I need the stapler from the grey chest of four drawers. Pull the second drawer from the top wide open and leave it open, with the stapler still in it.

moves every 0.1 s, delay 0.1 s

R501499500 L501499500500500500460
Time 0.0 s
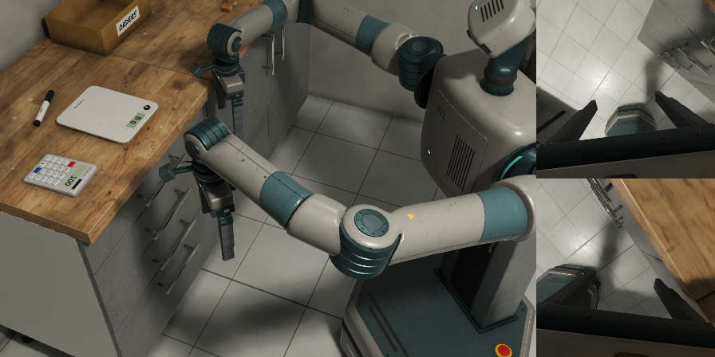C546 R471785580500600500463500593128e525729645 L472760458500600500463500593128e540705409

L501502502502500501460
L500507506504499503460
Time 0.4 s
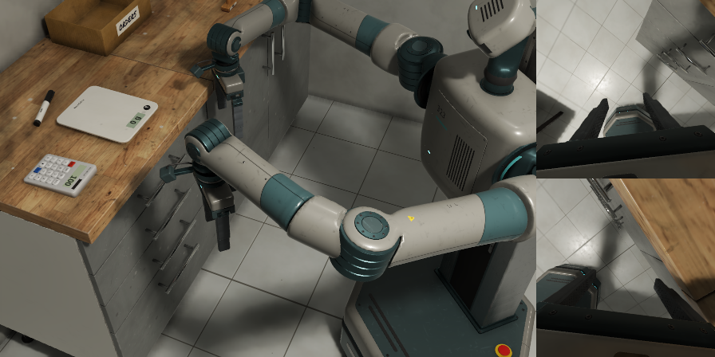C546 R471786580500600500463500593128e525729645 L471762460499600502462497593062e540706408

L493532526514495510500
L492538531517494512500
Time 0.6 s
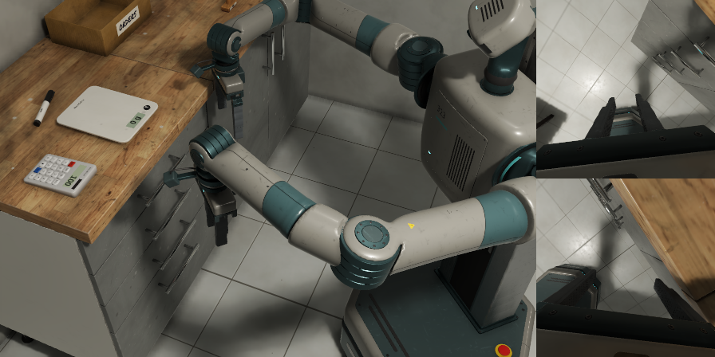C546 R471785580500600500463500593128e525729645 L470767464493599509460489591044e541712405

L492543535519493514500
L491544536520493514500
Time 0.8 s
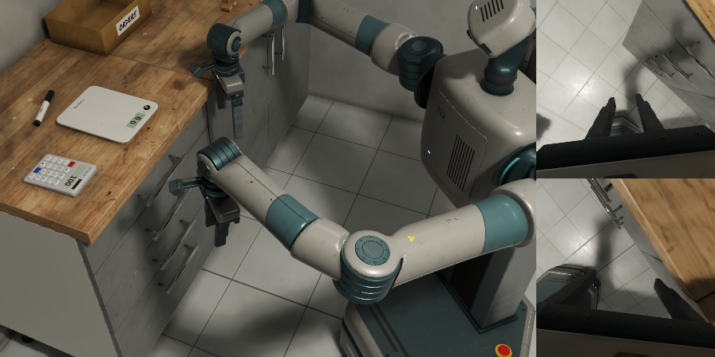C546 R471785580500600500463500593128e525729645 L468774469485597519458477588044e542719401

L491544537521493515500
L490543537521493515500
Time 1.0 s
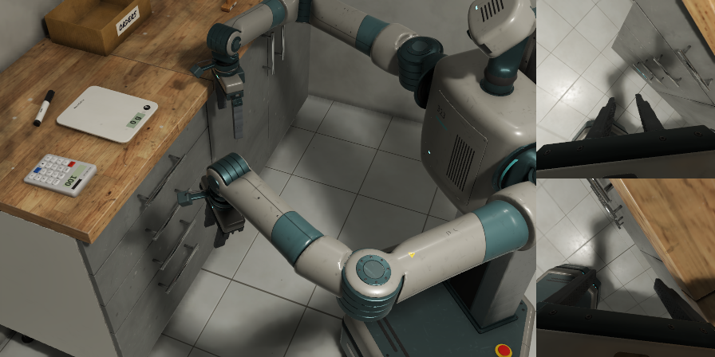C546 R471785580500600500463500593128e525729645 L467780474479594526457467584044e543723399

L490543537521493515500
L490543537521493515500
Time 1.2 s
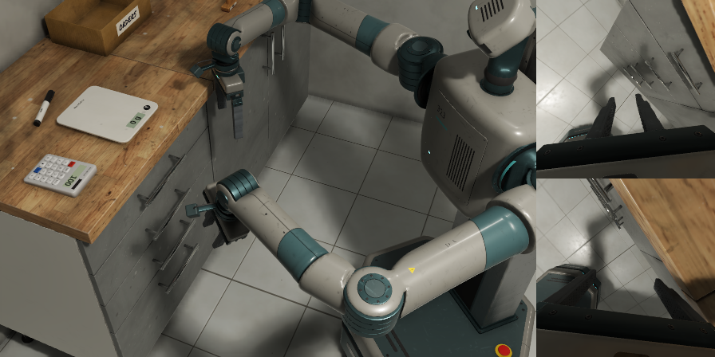C546 R471785580500600500463500593128e525729645 L465789481468587537457452576044e546736396

L490542537521493515500
L490542537521493515500
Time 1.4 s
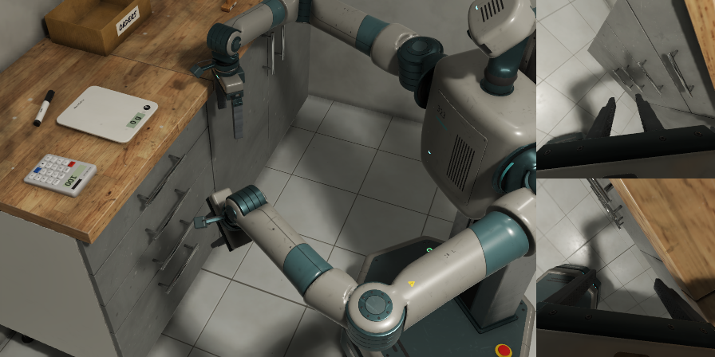C546 R471785580500600500463500593128e525729645 L463796487460580545459440569044e548746395

L489541537521493515500
L488540537521493515500
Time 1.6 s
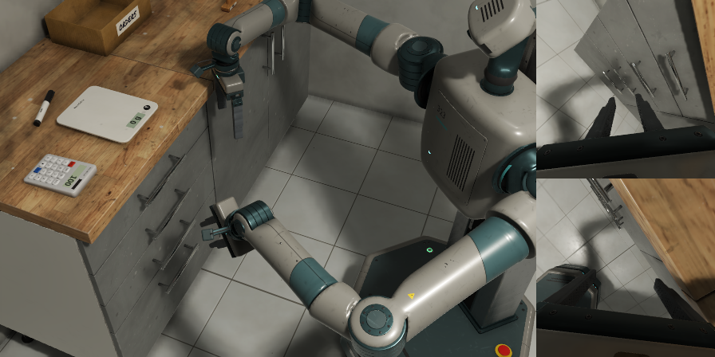C546 R471785580500600500463500593128e525729645 L461803493452571552461430560044e551757396

L486539537521493515500
L485538537521493515500
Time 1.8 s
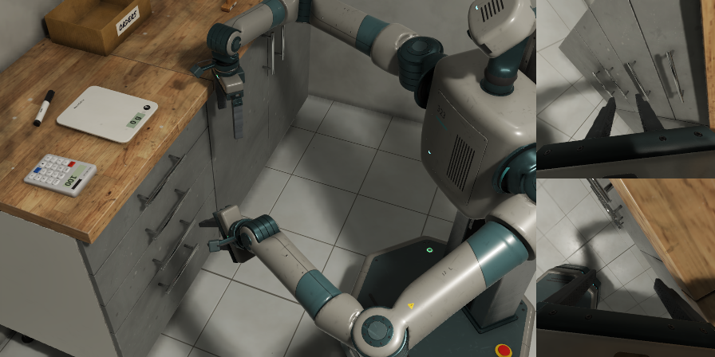C546 R471785580500600500463500593128e525729645 L458809499444560557465420550044e554768399

L482536537520492516500
L480534537520492516500
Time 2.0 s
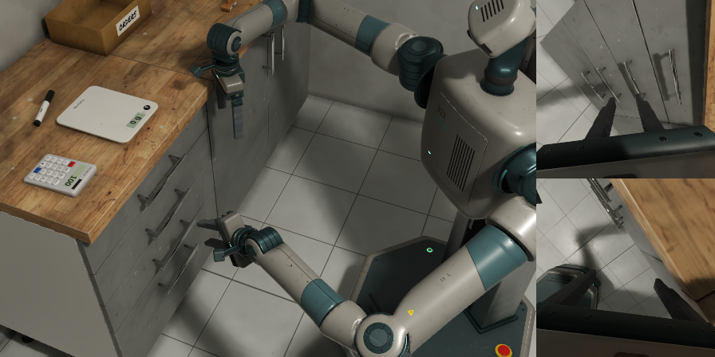C546 R471785580500600500463500593128e525729645 L456814504440552561469415542044e556774401

L475529538520492515500
L470524539520492515500
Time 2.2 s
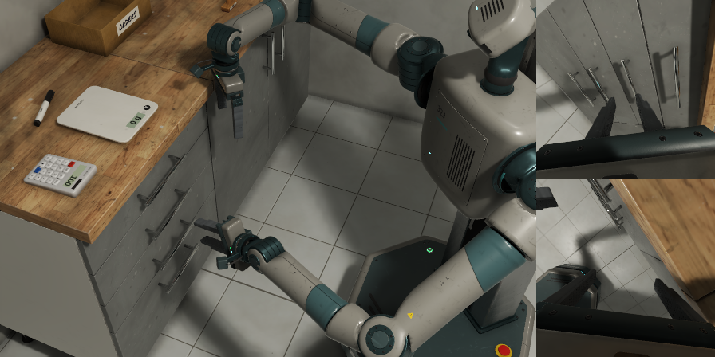C546 R471785580500600500463500593128e525729645 L451821511432536564476407528044e561790412

L464517539520492515500
L460513539518492514500
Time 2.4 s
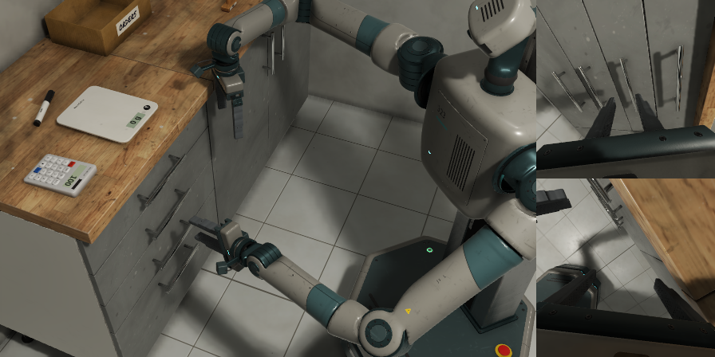C546 R471785580500600500463500593128e525729645 L447823516428527564481404519044e562793417

L459508537514494511500
L461506534
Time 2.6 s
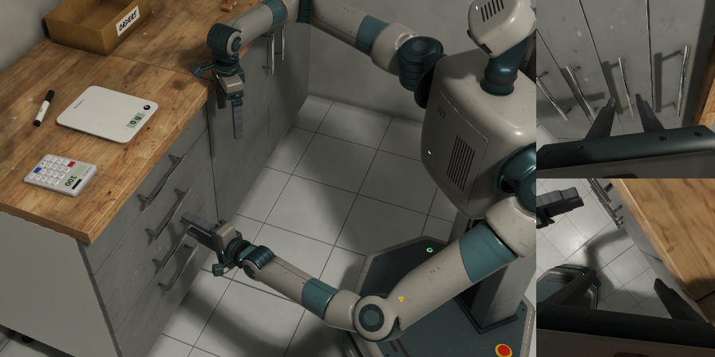C546 R471785580500600500463500593128e525729645 L441825522424514564488401508044e560796428

L466502528
L472500521
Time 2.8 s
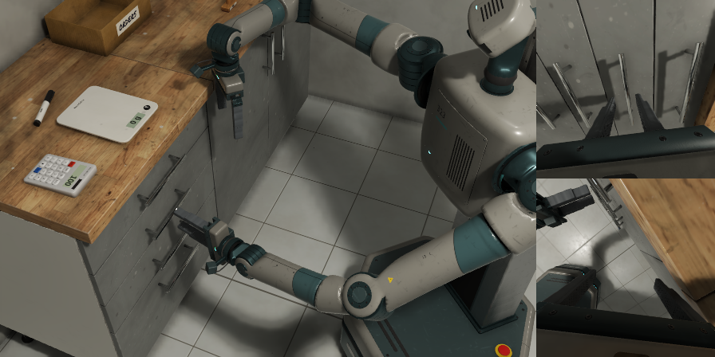C546 R471786580500600500463500593128e525729645 L433827529423508563492400503044e553790445

L481498513
hold
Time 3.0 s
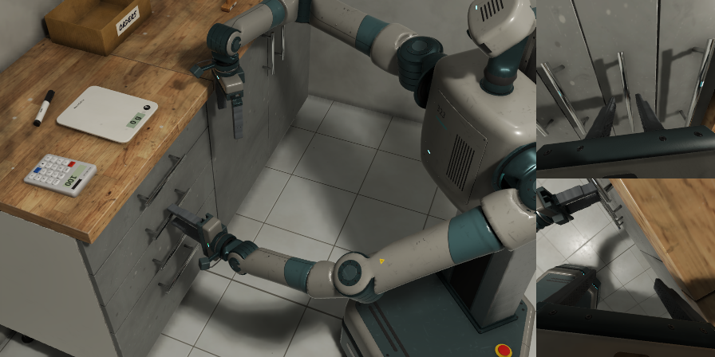C546 R471785580500600500463500593128e525729645 L429827532423508563492400503044e549786452

hold
L500498500500499500500
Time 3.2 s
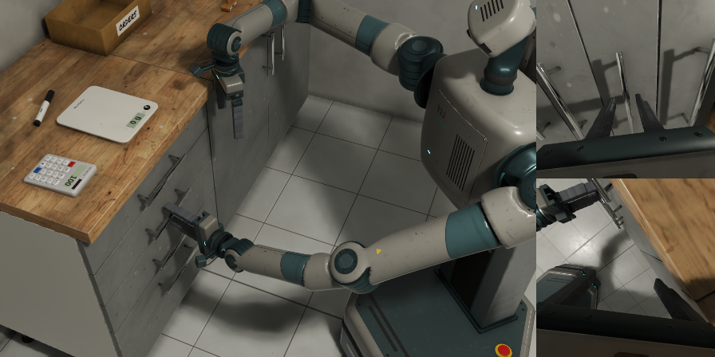C546 R471785580500600500463500593128e525729645 L428827533422508562492400503044e549785454

hold
hold
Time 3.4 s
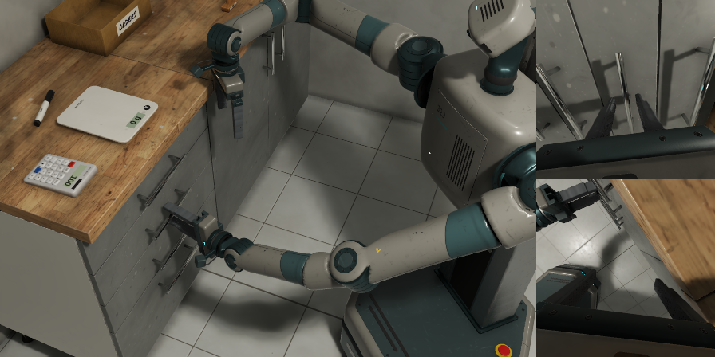C546 R471785580500600500463500593128e525729645 L428827533422508562492400503044e549785454

hold
hold
hold
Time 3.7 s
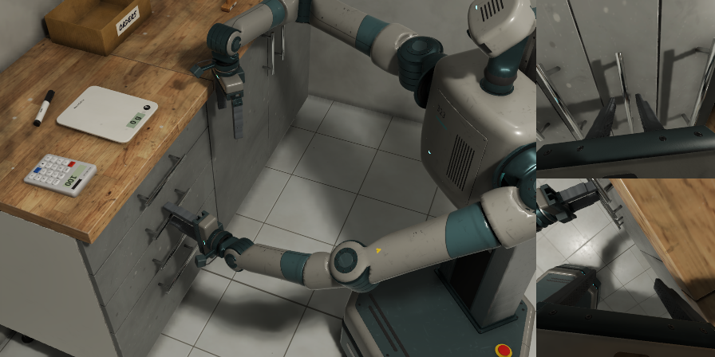C546 R471785580500600500463500593128e525729645 L428827533422508562492400503044e549785455

L502497499
L503496499
hold
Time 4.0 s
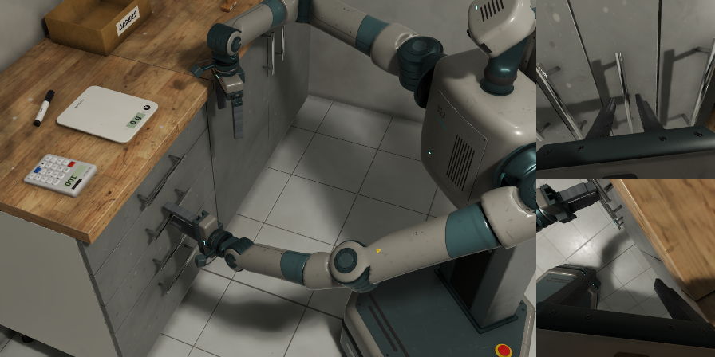C546 R471785580500600500463500593128e525729645 L428827533422508562492400503044e549785454

hold
hold
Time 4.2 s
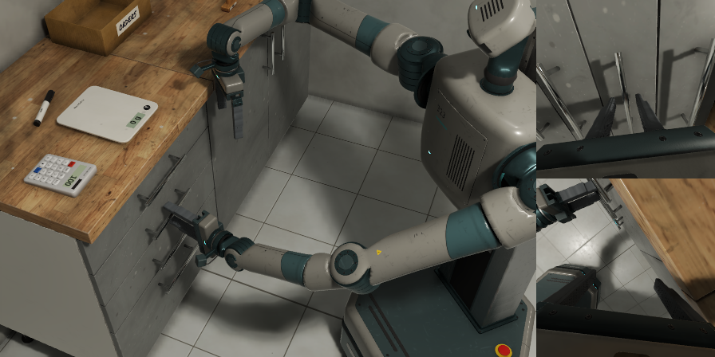C546 R471785580500600500463500593128e525729645 L428826532422508562492400503044e549785453

hold
L502498499500500500460
L502498499500500500460
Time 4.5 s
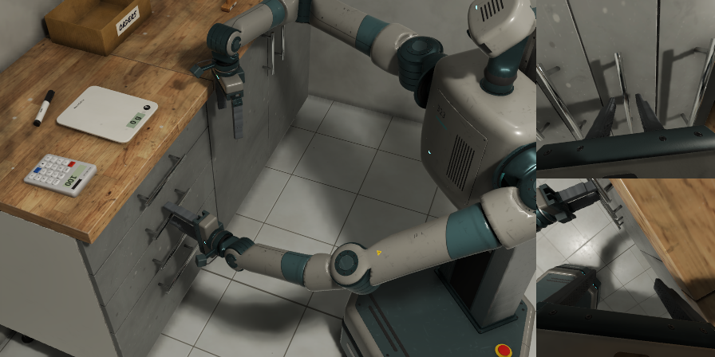C546 R471785580500600500463500593128e525729645 L428826532422508562492400503044e549785453

L502498499500500500470
hold
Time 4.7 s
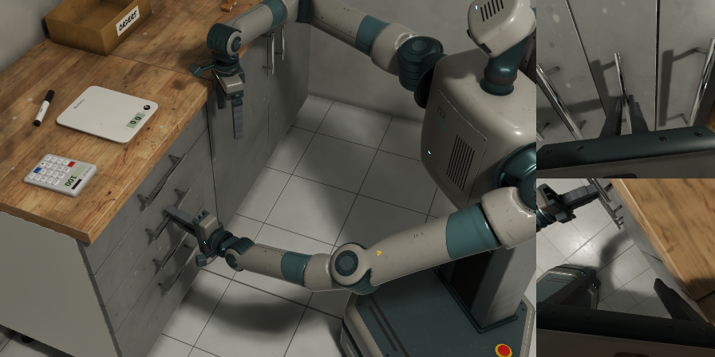C546 R471785580500600500463500593128e525729645 L428826532422508562492400503011e549785453

L504500499
L510500496
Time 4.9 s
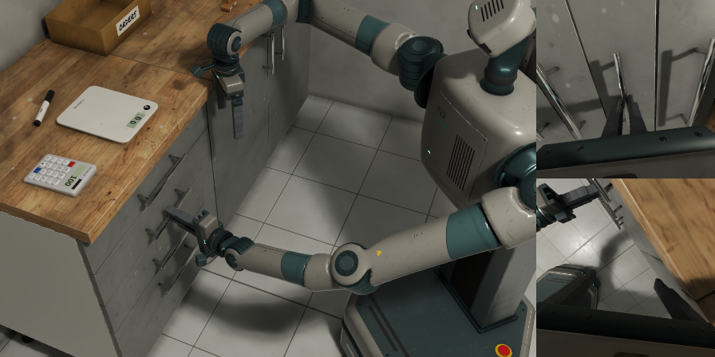C546 R471785580500600500463500593128e525729645 L428826532422508562492400503011e549785453

L518500493
L529500488
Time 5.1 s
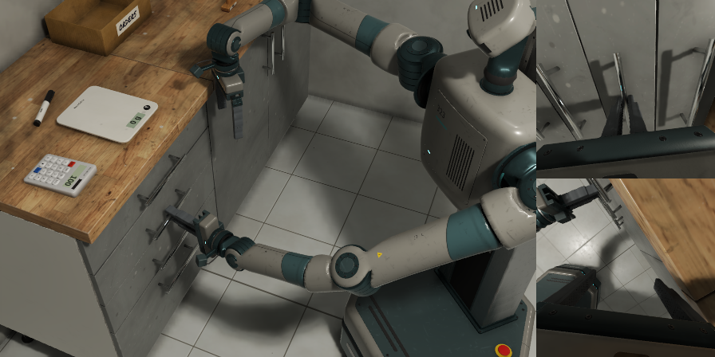C546 R471786580500600500463500593128e525729645 L429826532422508562492400503011e549786452

L539499484
L549499479
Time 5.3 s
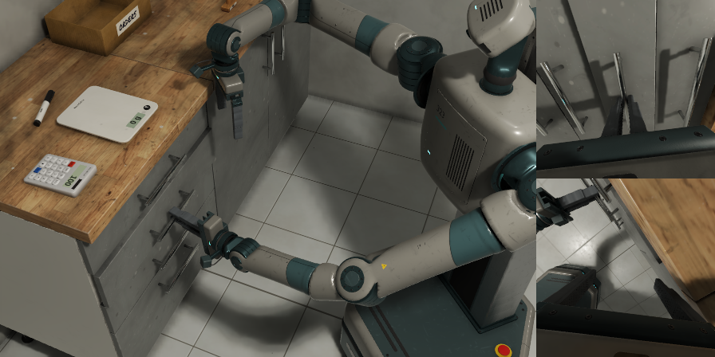C546 R471786580500600500463500593128e525729645 L434826530422509561492400504011e555793444

L557499476
L562499473
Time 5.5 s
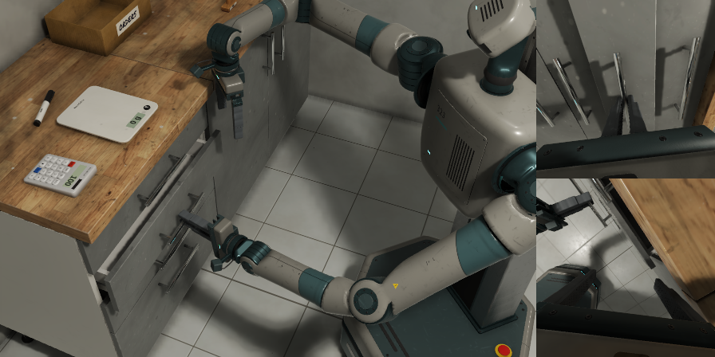C546 R471785580500600500463500593128e525729645 L440826527422509561491400504011e559797440

L566499471
L567499471
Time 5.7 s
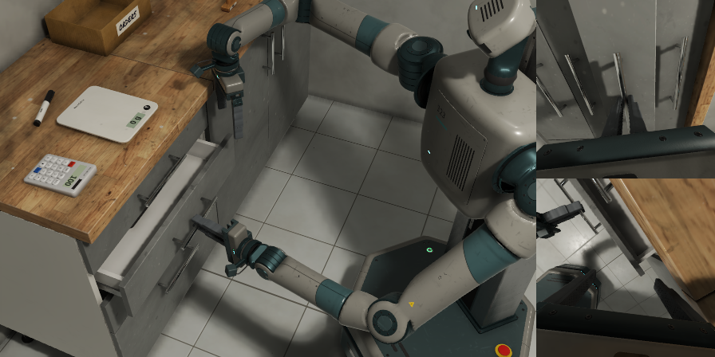C546 R471785580500600500463500593128e525729645 L450826523422509562491400504011e570806435

L568499471
L568499471e569530476
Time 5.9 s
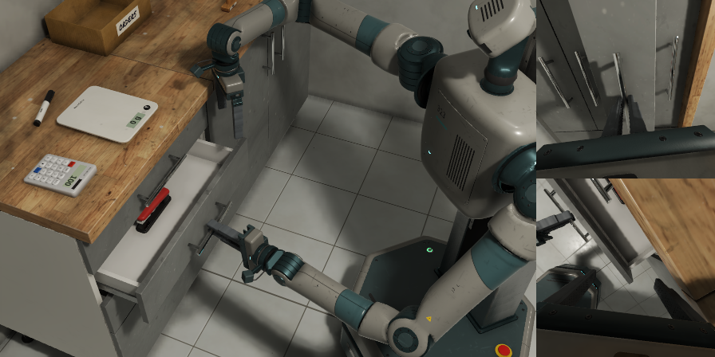C546 R471785580500600500463500593128e525729645 L464826517422509562491400504011e587816428

L568499471e570525477
L568499471e569520477
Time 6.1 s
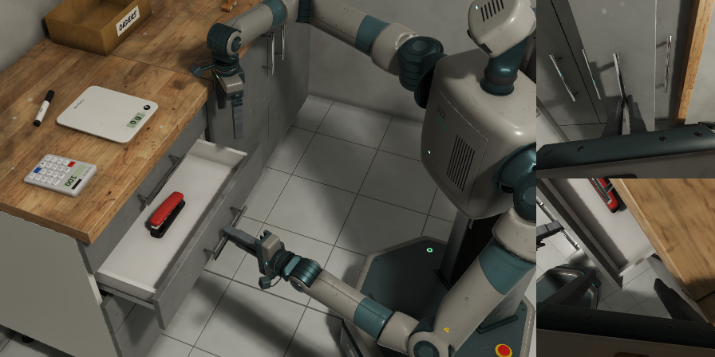C546 R471785580500600500463500593128e525729645 L474826513422509562491400504011e598821424

L568499471
L567499471
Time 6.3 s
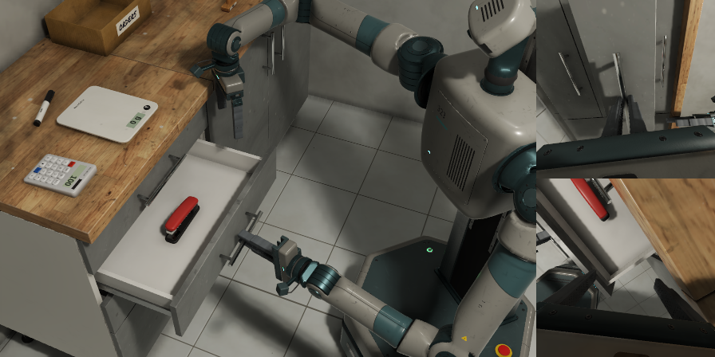C546 R471785580500600500463500593128e525729645 L485826508422509562492400504011e609824420

L567499471
L567499471
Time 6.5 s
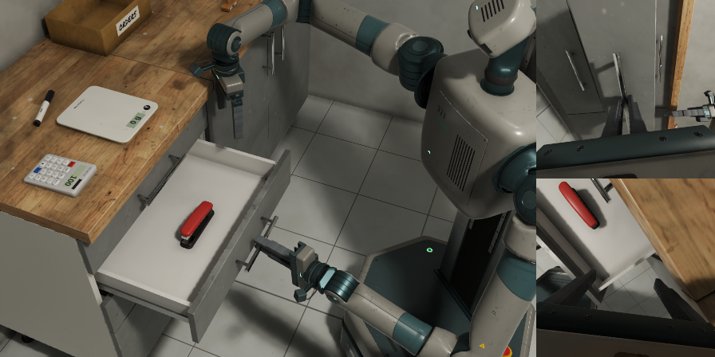C546 R471785580500600500463500593128e525729645 L496826503422509562492400504011e620825416

L566499471e565496473
L563499473e562493475
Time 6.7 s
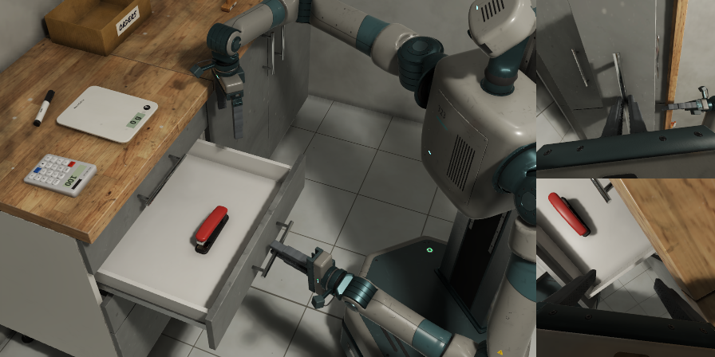C546 R471785580500600500463500593128e525729645 L506826499422509562492400504011e630824411

L557499475
L549499479
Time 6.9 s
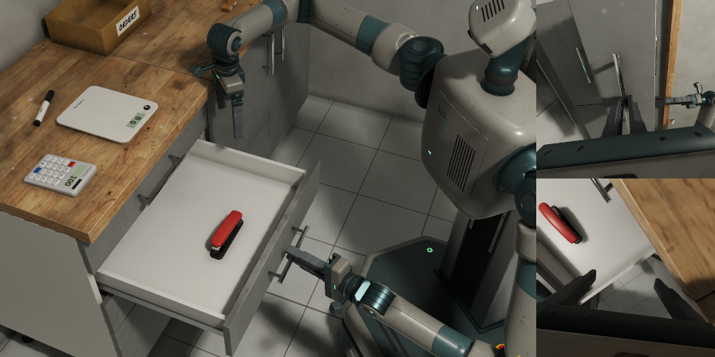C546 R471785580500600500463500593128e525729645 L516826495422509562492400504011e640823407

L540499483
L530499487
